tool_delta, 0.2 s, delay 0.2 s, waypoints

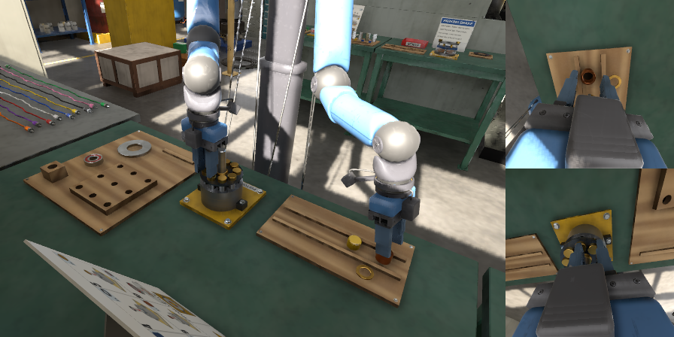R -91 409 612, 0 100 0, -84 0 55, 26. L 311 466 447, 17 97 -19, -74 0 -67, 44. Base. Camera 516, 3 55 83, 100 -5 0

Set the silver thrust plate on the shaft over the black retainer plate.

R497528485499500500500 L500500500500500500501 B501500500
